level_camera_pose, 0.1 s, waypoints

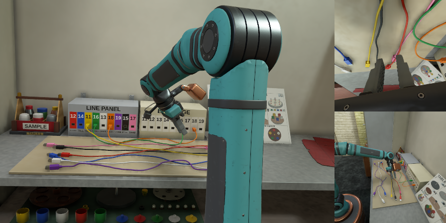R 77 282 1081, 52 82 23, -40 -1 92, 22. Camera 381, 1 19 98, 100 -6 0
R519571520552582523460499592022

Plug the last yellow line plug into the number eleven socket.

R547576514557582506490500599022
